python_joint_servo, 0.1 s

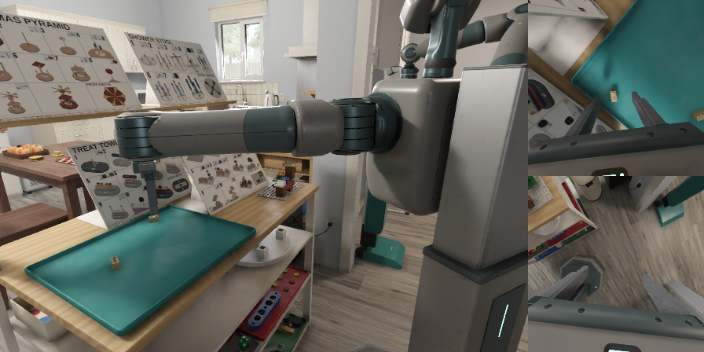R joints -15 130 21 118 126 -74 36, 460 -388 305, 0 0 -100, 0 -100 0, 128. L joints 86 72 -91 80 90 -85 -86, 572 618 68, -1 -1 -100, -100 8 1, 74. Torso joints 675. Base. Camera -431 671 458, 87 -40 -30, -42 -91 -1
right.servo_j([-0.261, 2.274, 0.364, 2.056, 2.196, -1.293, 0.620])
right.gripper.move(0.128)
left.servo_j([1.507, 1.256, -1.596, 1.404, 1.573, -1.485, -1.505])
left.gripper.move(0.074)
torso.move(0.675)
base.move(0.000, 0.000, 0.000)

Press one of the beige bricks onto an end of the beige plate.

left.servo_j([1.489, 1.241, -1.619, 1.370, 1.567, -1.438, -1.529])
